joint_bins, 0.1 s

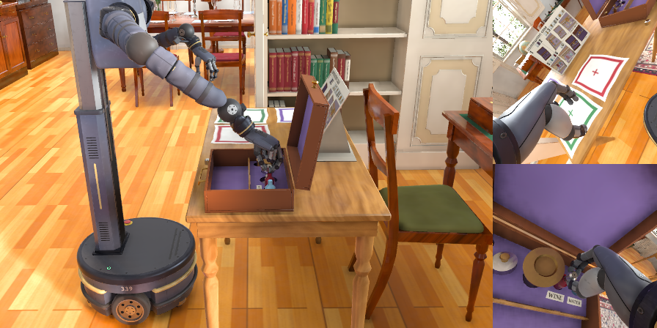R joints 80 67 -120 70 75 -13 34, 577 -542 104, 7 1 -100, 98 -17 7, 11, tips 15 33 124, 25 60 125, 7 59 125, -10 43 56, -22 42 51. L joints -27 47 17 144 53 -73 0, 331 268 205, 0 0 -100, -86 51 0, 52, tips 15 -13 125, 23 -81 126, 6 -80 125, -10 -40 66, -22 -39 59. Torso joints 771. Base. Camera 500 -2034 742, 0 92 -39, 100 -1 -2

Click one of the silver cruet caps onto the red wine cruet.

127 127 128 127 128 129 128 1 128 128 128 128 128 128 128 128 128 128 128 128 128 128 128 128 128 128 128 128 128 128 138 128 128 128 128 128 128 128 128 128 128 128 128 128 128 128 128 128 128 128
